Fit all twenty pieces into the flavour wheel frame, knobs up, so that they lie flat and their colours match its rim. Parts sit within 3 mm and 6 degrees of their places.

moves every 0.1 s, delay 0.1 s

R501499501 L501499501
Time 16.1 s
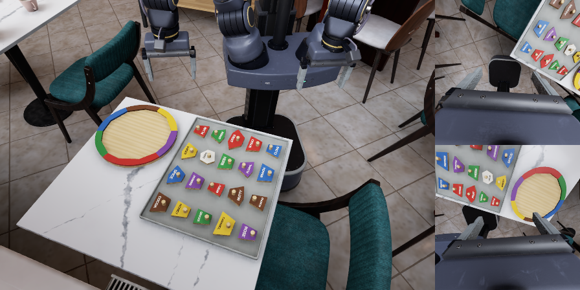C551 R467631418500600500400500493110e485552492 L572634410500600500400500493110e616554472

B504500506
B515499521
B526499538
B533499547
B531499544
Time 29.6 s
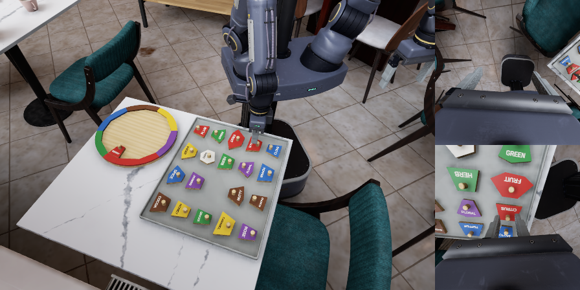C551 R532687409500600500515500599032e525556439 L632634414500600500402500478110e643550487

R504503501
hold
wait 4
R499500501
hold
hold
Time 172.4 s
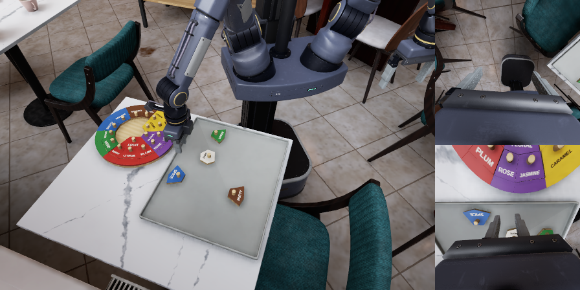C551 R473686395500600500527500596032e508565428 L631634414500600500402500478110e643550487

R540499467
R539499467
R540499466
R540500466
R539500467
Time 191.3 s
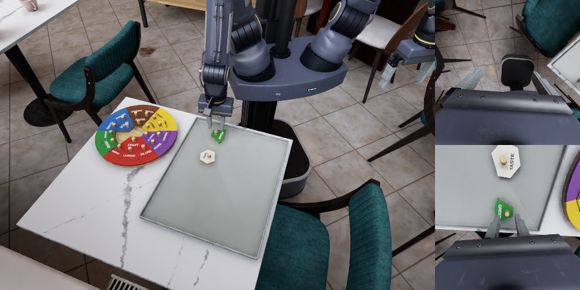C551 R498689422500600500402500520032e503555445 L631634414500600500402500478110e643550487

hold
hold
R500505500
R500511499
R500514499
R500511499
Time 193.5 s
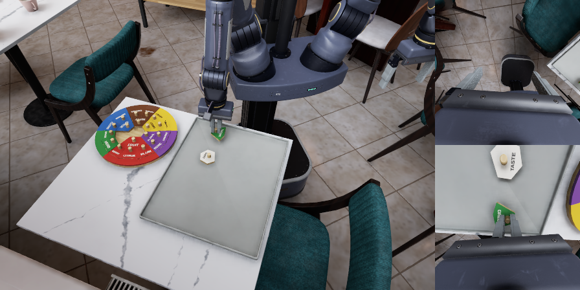C551 R498690422500600500402500522011e503556444 L631634414500600500402500478110e643550487

R478480500500518500500
R467488499500527500500
R458495499500534500500
R456498499500536500500
R455500500500538500500
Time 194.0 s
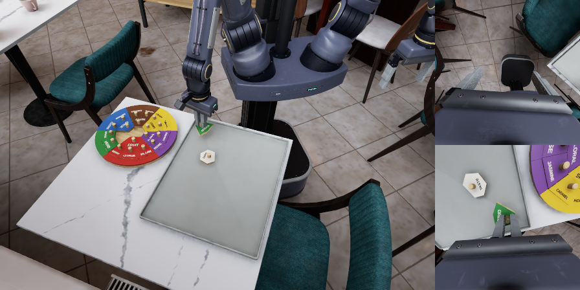C551 R481684421500600500424501565011e499554450 L631634414500600500402500478110e643550487

R455500500500538500500
R455499499500537501500
R456499499500536501500
R456499499500536500500
R454500499500538500500
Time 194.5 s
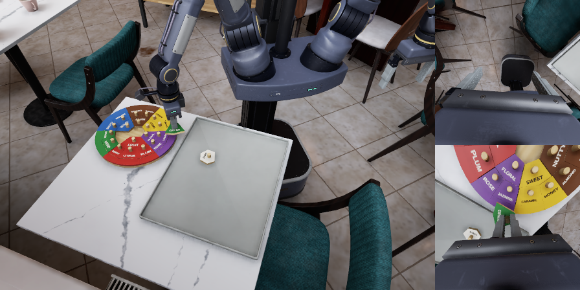C551 R457684421500600500483500598011e494560443 L631634414500600500402500478110e643550487

R455500499500537500500
R455499499500537501500
R456499499500537501500
R457499499499536500500
R457499499499535500500e486525480
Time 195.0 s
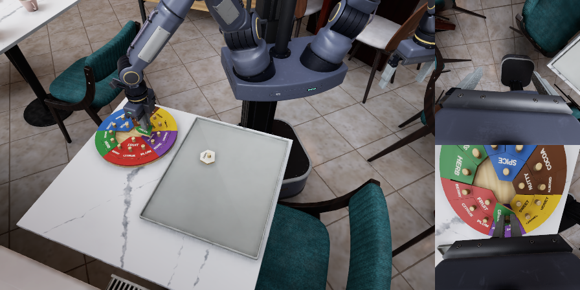C551 R435684420500600500543500590011e489567434 L631634414500600500402500478110e643550487

R460499500500533500500
R468501500500527501500
R476503500500521501500
R484508500499514501500
R491512501499507500500
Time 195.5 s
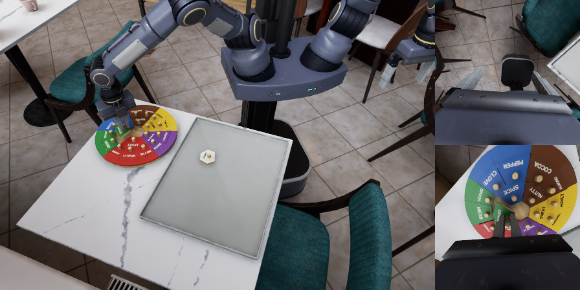C551 R417686419500600500582500557011e480581425 L631634414500600500402500478110e643550487

R496512501500503500500
R500510501
R501505501
hold
hold
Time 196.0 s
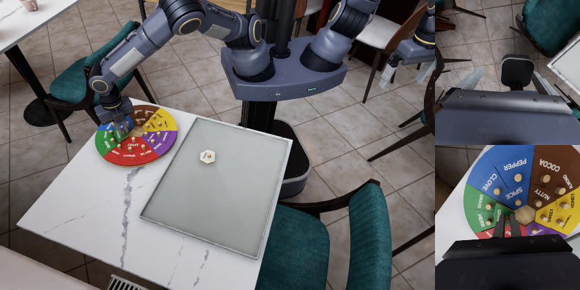C551 R416690419500600500584500554011e478584424 L631634414500600500402500478110e643550487

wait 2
R501500501
R501502501
R501504501
R500505501
R499504500
R499503500
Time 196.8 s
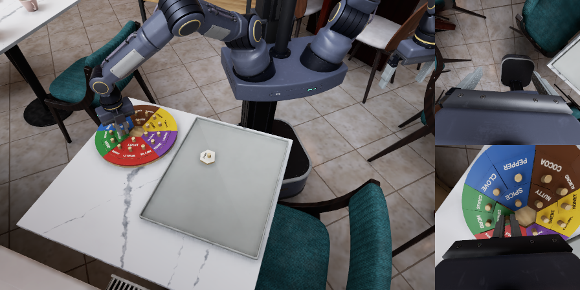C551 R416692419500600500584500554011e477586423 L631634414500600500402500478110e643550487

R500502500
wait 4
R501499501500500500513
hold
hold
hold
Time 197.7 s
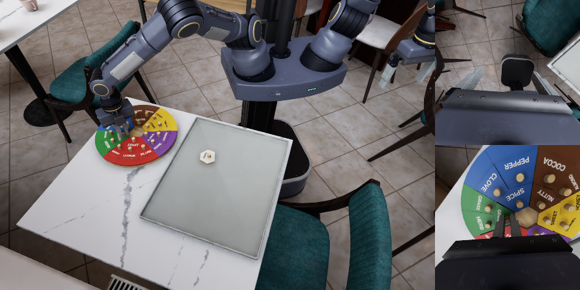C551 R416693419500600500584500554011e477587423 L631634414500600500402500478110e643550487

hold
R500499501
hold
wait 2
R501491501
R501484501499499501500
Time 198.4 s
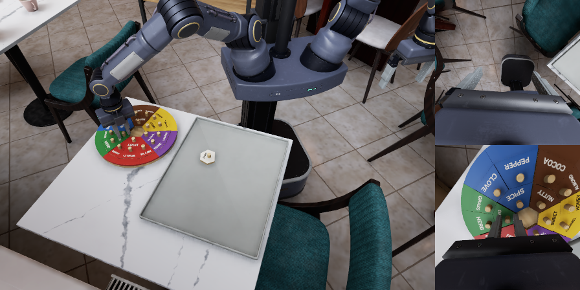C551 R416693419501600500584499554024e477586424 L631634414500600500402500478110e643550487

R505481500499497501500
R512484498500494500508
R527490493500487500500
R543496488500479500500
R555499485500473500500
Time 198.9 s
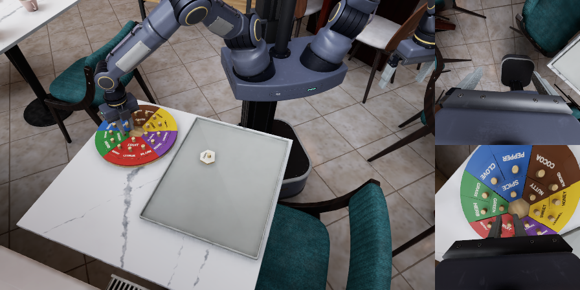C551 R426686416500600499572501569032e485577426 L631634414500600500402500478110e643550487

R560499484500471500500
R561499484500470500500
R562499483501470500500
R561499484501470500500
R561499484500470499500
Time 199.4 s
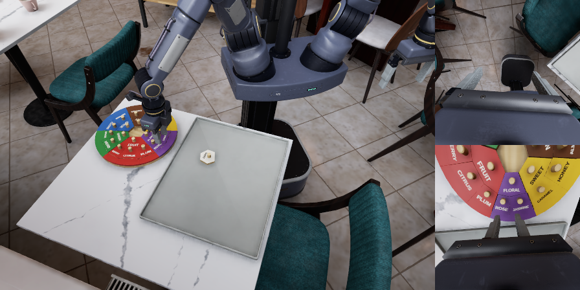C551 R458686407499600500526500597032e500566430 L631634414500600500402500478110e643550487

R561499484500470499500
R557500484500472500500
R553500486500474500500
R544501489500478500500
R532502492500484500500
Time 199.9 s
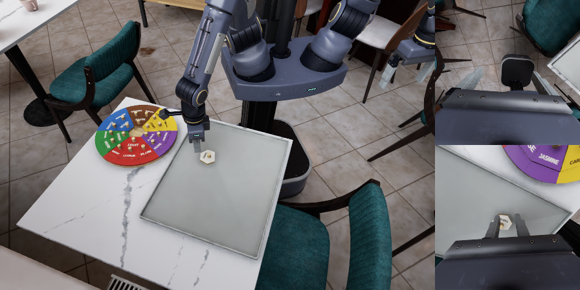C551 R486687398499600500476500597032e512562432 L631634414500600500402500478110e643550487

R521504495500490499500e511503495
R512504497500495499500e507503495
R505503499500498500500
hold
hold
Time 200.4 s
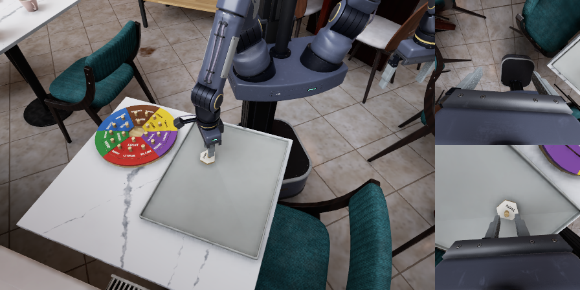C551 R492689396500600500467500594032e515563430 L631634414500600500402500478110e643550487

hold
R500506500
R499512499
R499514499
R500511500
R501507501
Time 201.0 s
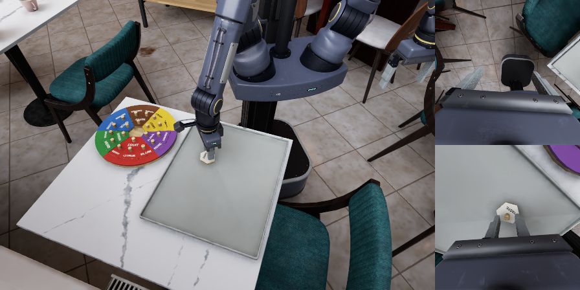C551 R492693396500600500467500594032e514566426 L631634414500600500402500478110e643550487

R500503501499500500475
R500501500
R500501500
hold
hold
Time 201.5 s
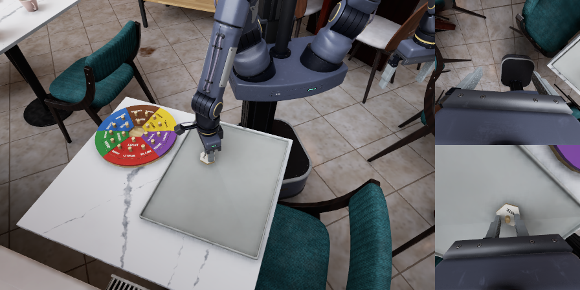C551 R492695396500600499467500594015e513567425 L631634414500600500402500478110e643550487

hold
hold
R500492501
R499484502
R495476504500503500500
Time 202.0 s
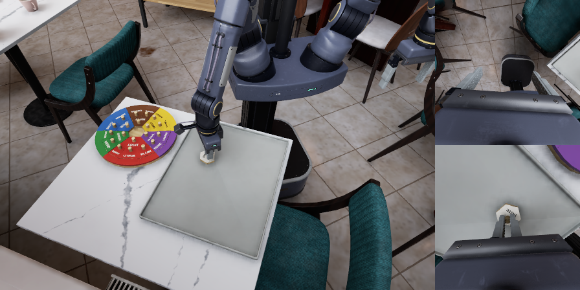C551 R492692396500600499467501594011e514565427 L631634414500600500402500478110e643550487

R487474506500509500500
R473479511500519500500
R458487517500528500500
R449495521501534500500
R445499522500536500500
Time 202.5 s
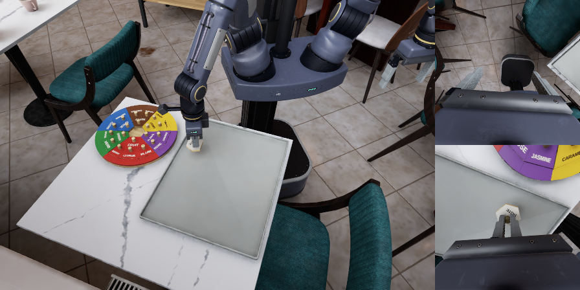C551 R476684403500600500505500600011e509561433 L631634414500600500402500478110e643550487

R444500522500537500500
R445499522500537500500
R444499523500538500500
R446499522500536500500
R446499521500535501500
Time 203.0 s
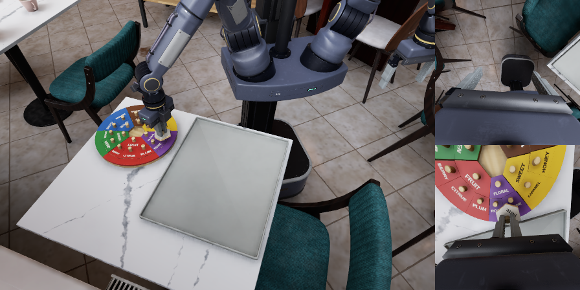C551 R449684413501600500562500578011e500566430 L631634414500600500402500478110e643550487

R451500520500533501500
R460501517500528501500
R469503513499521500500
R479508509500514500500
R488512506500508500500
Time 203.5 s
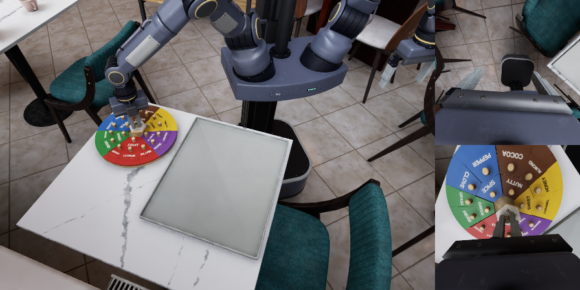C551 R427685422500600500592500539011e488575426 L631634414500600500402500478110e643550487

R496513503
R499509501
R501505501
hold
hold
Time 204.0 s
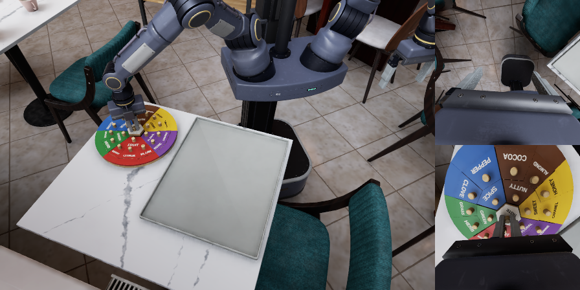C551 R425690423500600500594500534011e484580424 L631634414500600500402500478110e643550487

hold
hold
hold
R501498500
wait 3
R500500501
R501501501
R501502502
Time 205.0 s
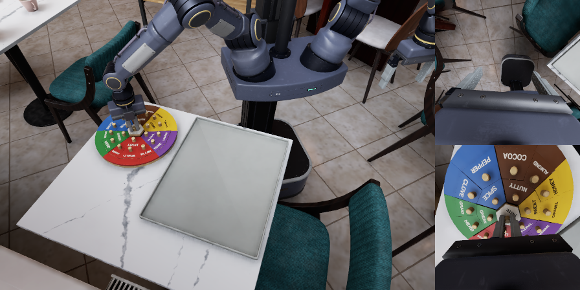C551 R425691422500600500594500534011e484580424 L631634414500600500402500478110e643550487

R501504502
R500505501
R500505501
R501503501
R501502501
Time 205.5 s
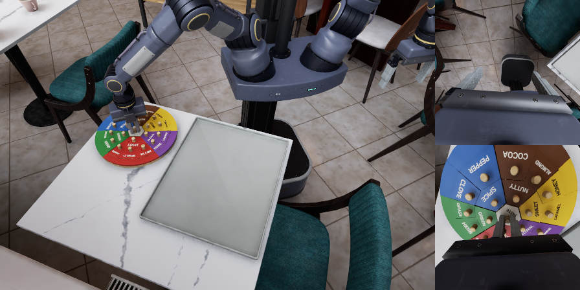C551 R426693423500600500594500535011e483581423 L631634414500600500402500478110e643550487

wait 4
R501500501500500500513
hold
hold
hold
R500499501
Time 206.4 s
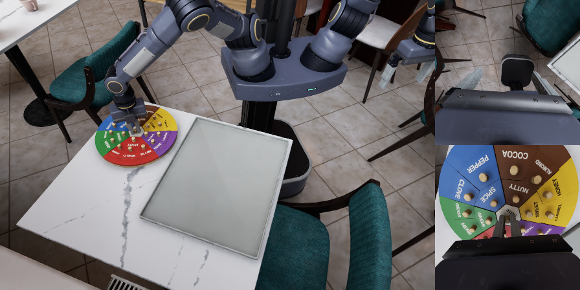C551 R426694423500600500594500534018e483582423 L631634414500600500402500478110e643550487

hold
R500495501
R501490501
R501482501
R502473501500499500500
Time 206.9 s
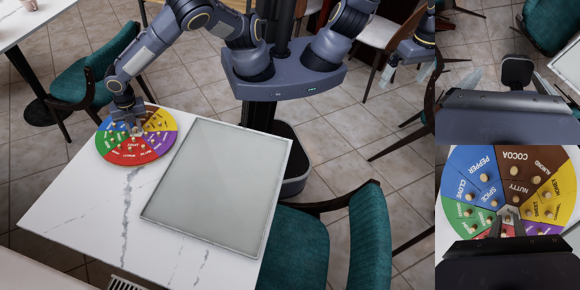C551 R426691423500600500594500534024e484580424 L631634414500600500402500478110e643550487

R504463500500495500500e516479510
R508456499500491500500e520474514
R512453497500487500540e521471520
R515452497500483500540e521469525
R516452497500481500540e521471528
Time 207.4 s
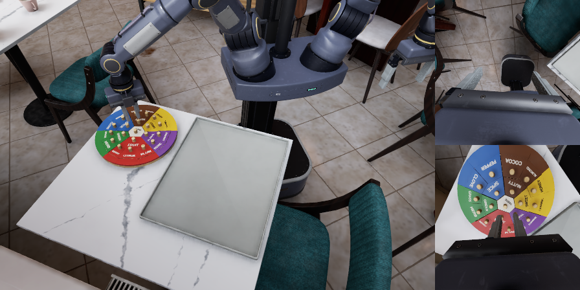C551 R429670421500600500588500548024e494566433 L631634414500600500402500478110e643550487

R517454497500480500540
R517461496500481500540
R517468496500480500540
R516477496500480500538
R516488496500481500500
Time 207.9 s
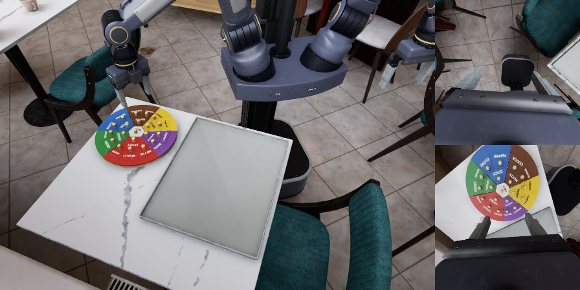C551 R438650419499600499565501576091e502554449 L631634414500600500402500478110e643550487

R515494496500482500500
R514498497501484500500
R512499498501486499500
R509500498500489499500
R506500500499493500500
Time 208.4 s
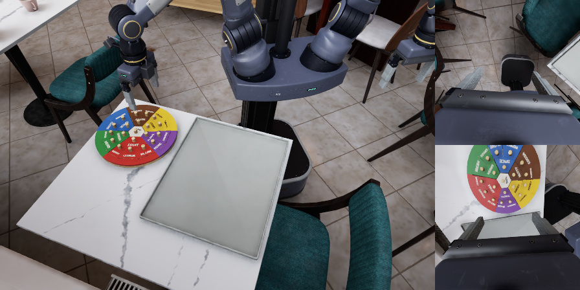C551 R445648417500600500539500592108e502552455 L631634414500600500402500478110e643550487

R504499500
R502499501500499500500
hold
hold
hold
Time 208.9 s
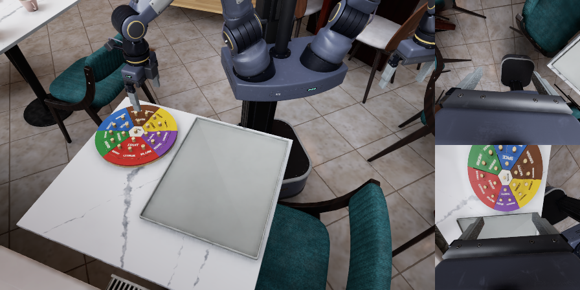C551 R446648416500600500535500594108e502551456 L631634414500600500402500478110e643550487

hold
hold
hold
hold
hold
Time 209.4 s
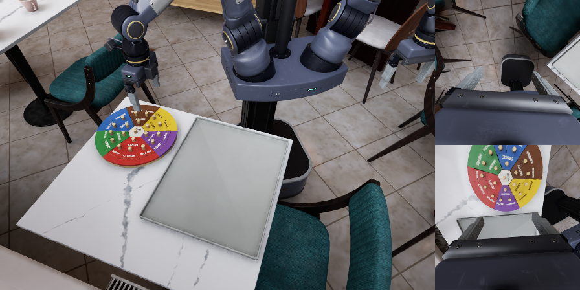C551 R446648416500600500535500594108e502551456 L631634414500600500402500478110e643550487

hold
hold
hold
hold
hold
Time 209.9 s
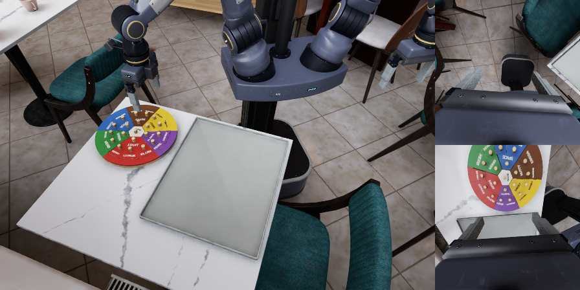C551 R446648416500600500535500594108e502551456 L631634414500600500402500478110e643550487

done
